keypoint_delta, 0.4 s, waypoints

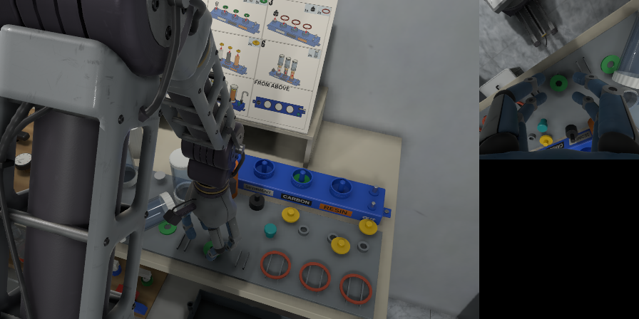R -46 686 452, -6 100 -4, -65 -1 76, 42, tips 18 -29 147, 18 29 147, -18 30 147, -18 -29 147. Camera 748, 1 72 70, 100 -2 0

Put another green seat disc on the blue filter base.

R494509494499500499499500499t500500500i500500499m500500500r500500500
